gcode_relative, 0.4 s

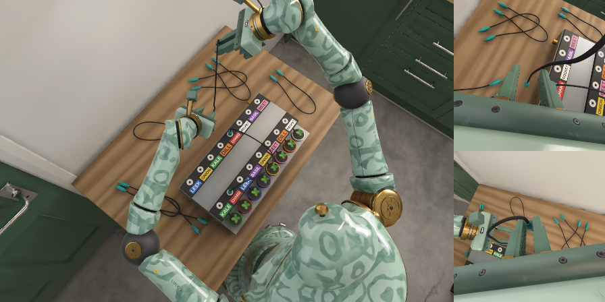R 668 -150 405, 51 48 -71, 69 -73 0, 12. L 623 -65 198, 29 -65 -70, -91 -42 1, 30. Base. Camera 291 176 1030, 22 -24 -95, -63 -77 5

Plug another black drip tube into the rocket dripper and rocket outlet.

T1 G91 G1 X0.1 Y0.2 Z0.3 A0.0 B0.0 C0.0 S0.4
T2 G91 G1 X8.0 Y-5.3 Z-81.7 A0.1 B-0.1 C-5.5 S30.2
